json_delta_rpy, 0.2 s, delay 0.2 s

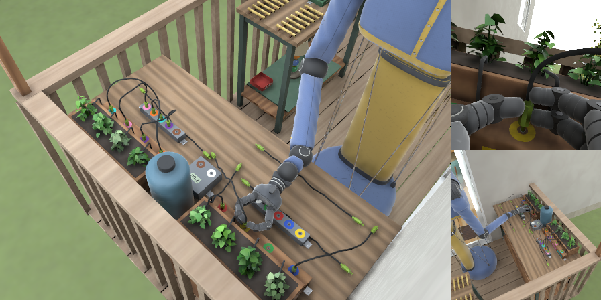R 911 -30 917, 99 11 -5, 11 -98 15, 5, tips 0 -13 156, 15 13 159, -15 16 160. Base. Camera 1377 342 2195, -41 -41 -81, -70 71 0

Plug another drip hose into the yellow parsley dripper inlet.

{"arm": {"grip": 0.00}}
